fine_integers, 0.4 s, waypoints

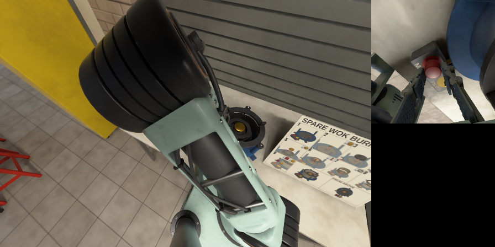R 237 119 77, -9 -31 -95, 97 -26 0, 34. Base. Camera -21 168 710, 45 25 -86, 49 -87 0
23707,11907,7726,23197,17779,-3845,3417,0,0,0

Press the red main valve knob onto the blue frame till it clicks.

23689,11899,6735,23187,17784,-3849,48,-1,14,0
